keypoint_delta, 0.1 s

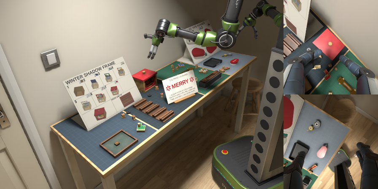R 768 574 1743, -4 99 12, 98 6 -17, 126, tips 0 -75 146, 12 74 147, -12 74 147. L 11 522 1389, -39 91 17, 10 -15 98, 44, tips 0 31 145, 12 -30 146, -12 -30 147. Base. Camera 1590, -5 51 86, 100 9 0

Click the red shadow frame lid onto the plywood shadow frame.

done
